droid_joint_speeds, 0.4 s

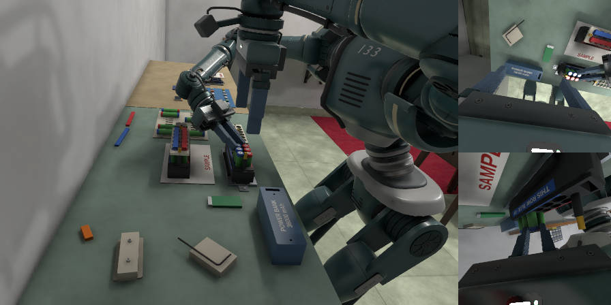R joints 85 36 -104 94 -32 69 -98, 348 -32 79, -61 62 -50, -71 -70 -1, 22. L joints 119 47 -95 114 -66 97 -112, 378 175 240, 0 0 -100, 0 -100 0, 110. Torso joints 322. Base. Camera 488 665 417, -16 -87 -46, -99 12 11

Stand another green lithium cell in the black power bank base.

[0.02, 0.01, 0.02, 0.00, 0.01, 0.03, 0.01, 0.80, 0.00, 0.00, 0.00, 0.00, 0.00, 0.00, 0.00, 0.00, 0.000, 0.000, 0.000, 0.000]
